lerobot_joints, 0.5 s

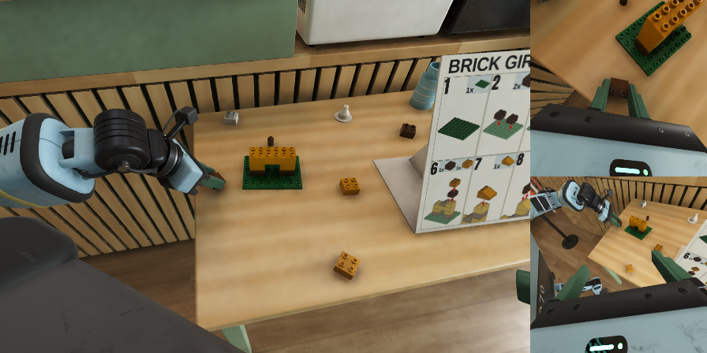R joints 87 38 -14 137 -82 90 8, 382 -114 275, 20 79 -57, 97 -25 -1, 110. L joints 57 67 -32 131 -125 66 25, 485 280 17, 52 -26 -81, -46 -89 -1, 31. Torso joints 320. Base. Camera 212 32 436, 59 27 -76, 42 -91 0
{"right_j1.pos": 86.8, "right_j2.pos": 37.8, "right_j3.pos": -14.4, "right_j4.pos": 137.2, "right_j5.pos": -81.9, "right_j6.pos": 90.1, "right_j7.pos": 8.4, "right_grip.pos": 100, "left_j1.pos": 56.7, "left_j2.pos": 66.9, "left_j3.pos": -32.3, "left_j4.pos": 130.8, "left_j5.pos": -124.8, "left_j6.pos": 66.2, "left_j7.pos": 24.8, "left_grip.pos": 28, "t1.pos": 319.7, "forward.pos": 0.0, "left.pos": 0.0, "turn_left.pos": 0.0}

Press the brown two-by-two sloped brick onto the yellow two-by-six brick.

{"right_j1.pos": 86.8, "right_j2.pos": 37.8, "right_j3.pos": -14.4, "right_j4.pos": 137.2, "right_j5.pos": -81.9, "right_j6.pos": 90.1, "right_j7.pos": 8.4, "right_grip.pos": 100, "left_j1.pos": 59.8, "left_j2.pos": 68.0, "left_j3.pos": -30.6, "left_j4.pos": 132.0, "left_j5.pos": -119.9, "left_j6.pos": 68.8, "left_j7.pos": 23.3, "left_grip.pos": 0, "t1.pos": 319.7, "forward.pos": 0.0, "left.pos": -0.1, "turn_left.pos": 0.0}
